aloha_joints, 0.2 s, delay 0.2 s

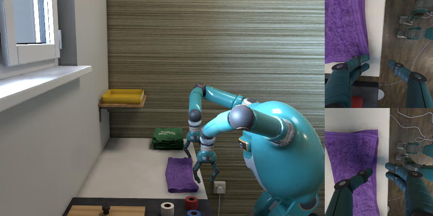R joints 123 60 -97 122 -83 71 84, 411 -106 63, 0 0 -100, -100 -1 0, 27, tips 0 -22 144, 12 22 146, -12 23 146. L joints 131 75 -112 133 -86 63 -101, 386 186 58, 3 -1 -100, -100 0 -3, 43, tips 0 30 146, 12 -29 147, -12 -29 147. Torso joints 402. Base. Camera 595 1582 702, 0 -98 -21, -100 0 1
[2.288, 1.307, -1.955, 2.314, -1.500, 1.093, -1.755, 0.34, 0.000, 0.030, 0.146, 0.012, -0.029, 0.147, -0.012, -0.029, 0.147, 2.145, 1.052, -1.690, 2.124, -1.441, 1.231, 1.470, 0.22, 0.000, -0.022, 0.144, 0.012, 0.022, 0.146, -0.012, 0.023, 0.146, 0.402, 0.000, 0.000, 0.000]

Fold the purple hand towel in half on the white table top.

[2.310, 1.320, -1.939, 2.297, -1.446, 1.119, -1.793, 0.34, 0.000, 0.031, 0.146, 0.012, -0.029, 0.147, -0.012, -0.029, 0.147, 2.145, 0.894, -1.661, 1.962, -1.413, 1.248, 1.469, 0.15, 0.000, -0.018, 0.144, 0.012, 0.019, 0.145, -0.012, 0.020, 0.145, 0.403, 0.000, 0.000, 0.000]
